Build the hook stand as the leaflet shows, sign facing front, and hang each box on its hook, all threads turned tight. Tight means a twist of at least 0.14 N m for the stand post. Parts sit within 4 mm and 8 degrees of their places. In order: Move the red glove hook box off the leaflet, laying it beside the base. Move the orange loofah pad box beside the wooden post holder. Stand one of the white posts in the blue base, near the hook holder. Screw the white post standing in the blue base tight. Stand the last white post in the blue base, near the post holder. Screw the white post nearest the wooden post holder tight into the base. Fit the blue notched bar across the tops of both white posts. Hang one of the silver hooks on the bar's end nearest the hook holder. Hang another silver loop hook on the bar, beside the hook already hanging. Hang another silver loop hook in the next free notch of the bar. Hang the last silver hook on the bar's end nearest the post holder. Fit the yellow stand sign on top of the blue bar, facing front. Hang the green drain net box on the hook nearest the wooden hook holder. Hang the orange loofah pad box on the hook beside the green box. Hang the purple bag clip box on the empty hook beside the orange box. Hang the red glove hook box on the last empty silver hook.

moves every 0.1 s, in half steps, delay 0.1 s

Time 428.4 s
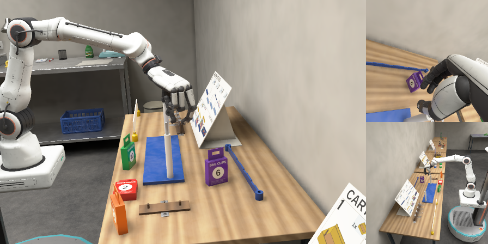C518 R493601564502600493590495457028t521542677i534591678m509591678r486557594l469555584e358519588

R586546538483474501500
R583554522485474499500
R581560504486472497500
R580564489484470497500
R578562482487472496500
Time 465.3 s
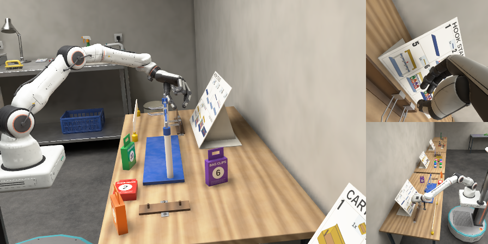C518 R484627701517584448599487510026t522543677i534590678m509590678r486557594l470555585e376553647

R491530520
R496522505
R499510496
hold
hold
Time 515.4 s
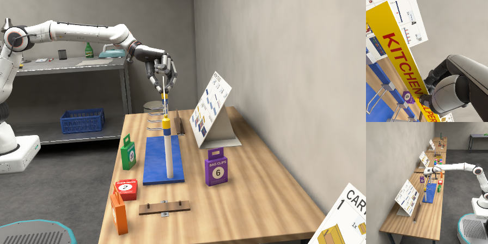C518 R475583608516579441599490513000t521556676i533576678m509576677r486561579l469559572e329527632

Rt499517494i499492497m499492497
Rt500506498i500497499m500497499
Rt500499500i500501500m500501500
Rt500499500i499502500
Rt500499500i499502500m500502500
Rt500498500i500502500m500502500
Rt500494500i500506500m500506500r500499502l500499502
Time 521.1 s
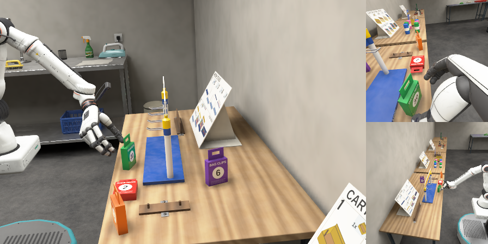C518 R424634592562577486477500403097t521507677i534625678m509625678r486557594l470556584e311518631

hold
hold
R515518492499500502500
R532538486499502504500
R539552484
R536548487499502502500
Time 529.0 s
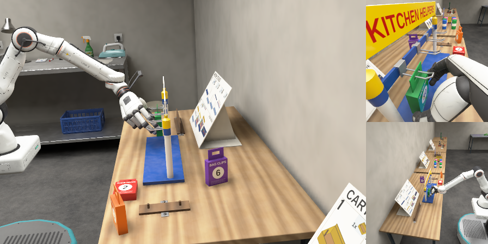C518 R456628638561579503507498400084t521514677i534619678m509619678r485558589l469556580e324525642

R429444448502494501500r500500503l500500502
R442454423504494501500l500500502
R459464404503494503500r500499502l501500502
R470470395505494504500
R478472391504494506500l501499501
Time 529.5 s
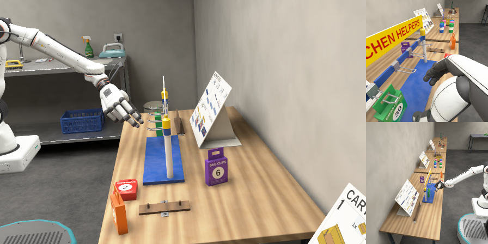C518 R442616620560580509513501401084t521514677i534619678m509619678r486558593l469556584e304516632

R482476390504494506500
R485480389504496506500
R487480390504496506500
R489480391504496506500
R487480388504496506500
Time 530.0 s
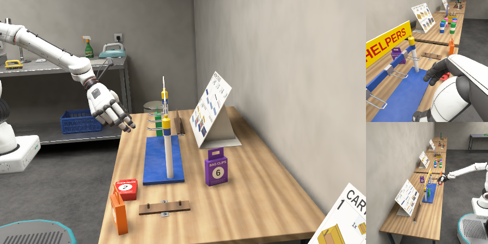C518 R438611595555582517519508402084t521514677i534619678m509619678r486557594l470555584e299515628

R483480389503496503500
R482480390501496503500
R482480392502496501500
R478482391
R476484390499498497500
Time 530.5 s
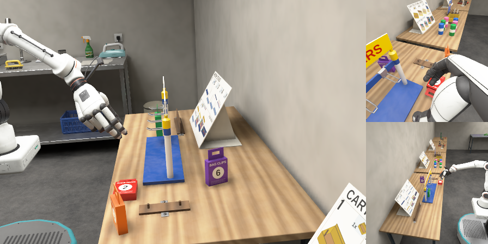C518 R434606562552582524524513404084t521514677i534619678m509619678r486557594l470555584e302516620

R476488395499496497500
R475494392497496495500
R475502392496498492500
R479512394497498490500
R483520393495498490500
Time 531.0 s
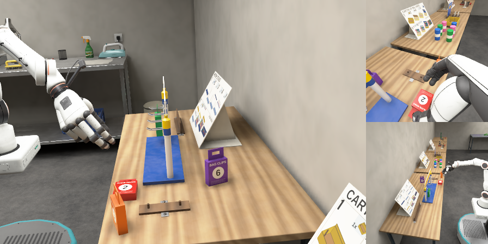C518 R430604536554580526528512405084t521514677i534619678m509619678r486557594l470555584e305518612

R486528398495498490500
R488538399493498489500
R493544403494498487500
R497550404496498488500
R500552407496498488500
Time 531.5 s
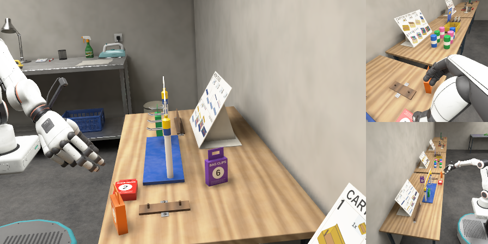C518 R428612508561575526532506406084t521514677i534619678m509619678r486557594l470555584e312526595

R505554411495498490500
R507558411497498490500
R509560412496498492500
R510554427498498493500
R513544449
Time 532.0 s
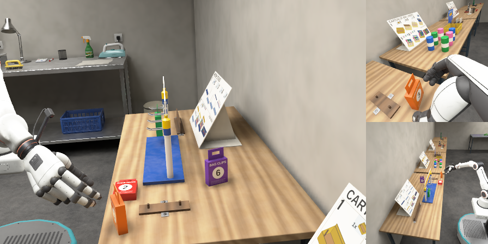C518 R429628480566571526537501407084t521514677i534619678m509619678r486557594l470555584e320547571

R515530475
R518520498
R515512507
R508504507498500499500
hold
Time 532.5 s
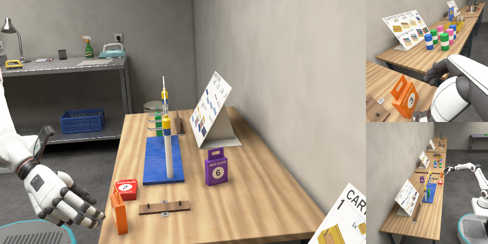C518 R433635475567570527537500407084t521514677i534619678m509619678r486557594l470555584e323553568

hold
hold
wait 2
R501496504
hold
hold
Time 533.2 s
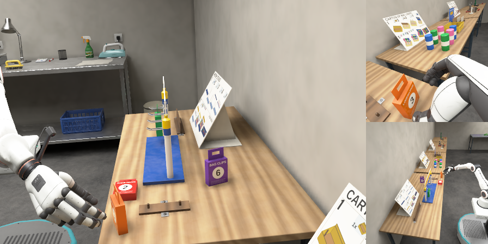C518 R433635476567570526537500407084t521514677i534619678m509619678r486557594l470555584e323553568

hold
R520514511t500495500i500505500m500506500
R542532520501498498500t500494500i500506500
R553546524503496499500
R548544520
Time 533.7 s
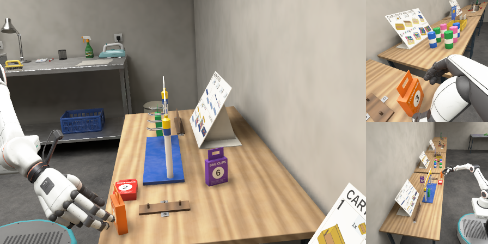C518 R439640478567569528538500408094t521509677i534624678m509624678r486557594l470555584e325555568

R535532516501500498500
R525522513
R511510506
hold
hold
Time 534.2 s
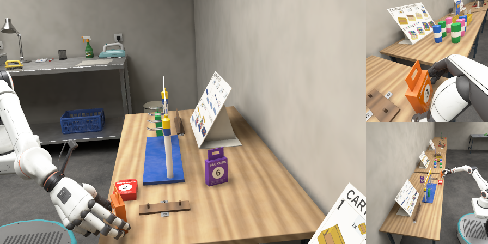C518 R446647481567569529539501408095t521508677i534625678m509625678r486557594l470555584e331562567

hold
R499498502t500504500i500497500m500497500
Rt500506500i500494500m500495500
Rt500506500
Rt500505500i500494500m500495500
Rt500504500i500495500m500495500
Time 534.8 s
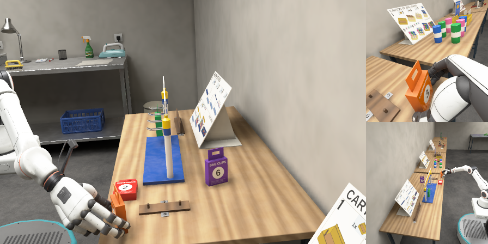C518 R447647481567569529539501408084t521514677i534618678m509619678r486557594l470555584e331562567

Rt500504500i500495500m500495500
Rt500504500i500495500m500495500
Rt500504500i500495500m500495500
Rt500504500i500495500m500495500
Rt500499500i499500500m500499500
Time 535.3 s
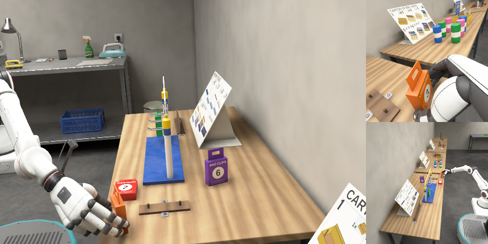C518 R446647481567569529539501408073t521518677i534612678m509612678r486557594l470555584e331562567

Rt500504500i499499500m500499499
Rt500508500i499498500m500498499r500500496l500501497
R497494501t501512499i500495500m500496499l501501496
R498472506t501510499r500500496
R499448515499502502500t501510499i500494499m500494499r500500496l501501496
R502426537499502504500i500493499r500501496
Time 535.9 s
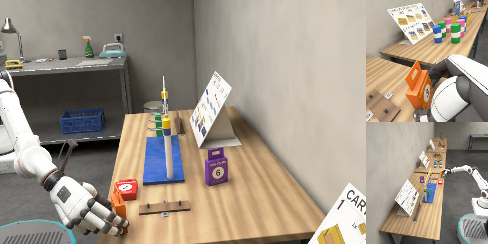C518 R446644482567568528538501408071t521520677i534612678m509612678r486557589l470556580e330558569

R501422559499504508500t500510499r500501496l501501497
R500420576501504511500r500501496l500501497
R502422587502502513500
R501432596501500515500r500501496l500501497
R500442599503500516500
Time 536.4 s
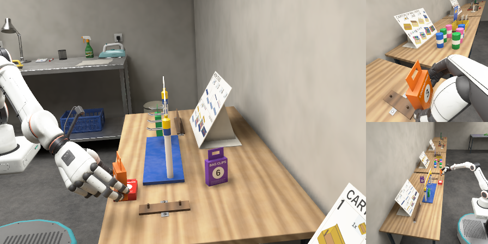C518 R447624500562574526534504406071t521519676i534611678m509612678r486558584l469558575e325538585

R500452606503500516500r500501497l500501497
R499462609502500518500
R498474613501502517500r499502498
R495480614501502515500
R495490614500502513500
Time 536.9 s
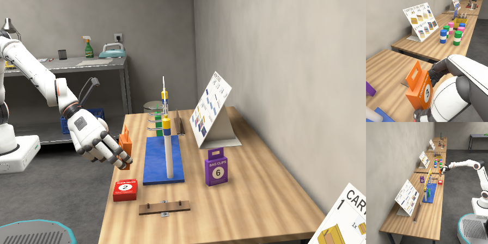C518 R445615528552582525531510405071t521519676i534611678m509612678r486560580l469559572e319526603

R495496614501504511500
R496502617499504508500
R494506616497506508500
R493512620496508505500
R494514618495508503500
